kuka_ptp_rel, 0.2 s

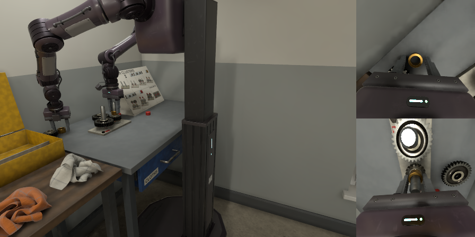R joints 75 9 -112 87 -65 -14 77, 392 4 884, 0 0 -100, 100 0 0, 37. L joints 66 33 -107 61 -39 0 75, 570 214 819, 19 -18 -97, -71 -71 0, 52. Torso joints 874. Base. Camera -457 893 1237, 43 -84 -32, -89 -45 -1

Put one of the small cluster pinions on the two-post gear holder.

R: PTP_REL {A1 -0.22, A2 -0.10, A3 -0.15, A4 -0.34, A5 0.24, A6 -0.06, A7 -0.22}
R: GRIP(27.1)
